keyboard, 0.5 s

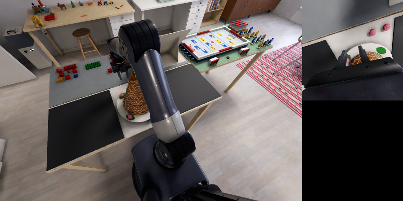R -181 571 559, 1 100 -1, 91 0 41, 38. Base. Camera 694, 0 84 54, 100 0 0

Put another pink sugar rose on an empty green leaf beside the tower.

> d71 f59 w39 q15
